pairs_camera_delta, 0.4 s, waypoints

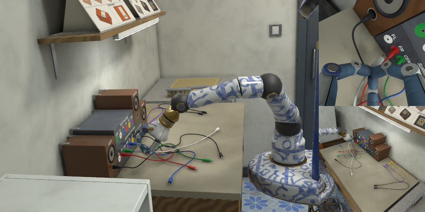R -64 178 1447, -57 75 34, -15 -50 85, 1, tips 0 -9 133, 5 3 130, -7 6 133. Base. Camera 687, -8 -95 -30

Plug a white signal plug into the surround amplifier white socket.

position x=-36 y=+30 z=+7 rotation rx=+0.0 ry=+3.8 rz=+2.3 grip=-1 thumb thumb_x=+0 thumb_y=+9 thumb_z=-7 index index_x=-8 index_y=-4 index_z=-6 middle middle_x=+13 middle_y=-9 middle_z=-11 | base forward=+0 left=+0 turn_left=+0.0
